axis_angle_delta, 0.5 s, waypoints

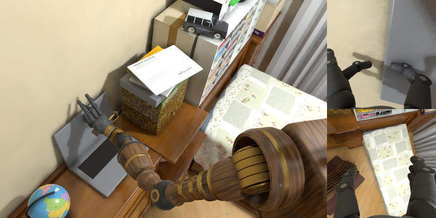R 419 -367 620, 43 2 -90, 51 -83 23, 126, tips 0 -75 145, 23 74 147, 0 74 147, -23 74 147. L 633 680 271, 73 68 5, 4 4 -100, 38, tips 0 28 128, 23 -102 129, 0 -28 130, -23 -102 129. Camera -178 607 1291, 59 -22 -78, -22 -97 11

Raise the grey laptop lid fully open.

right position: -0.1 0.0 0.1; rotation: -0.30 -0.01 0.95 0.1; thumb: 0.0 0.0 0.0; index: 0.0 0.0 0.0; middle: 0.0 0.0 0.0; ring: 0.0 0.0 0.0
left position: 0.3 0.4 0.0; rotation: -0.32 0.39 0.86 0.1; gripper: 4.3; thumb: 0.0 0.4 0.3; index: 0.0 0.0 0.0; middle: 0.0 0.0 0.0; ring: 0.0 0.0 0.0
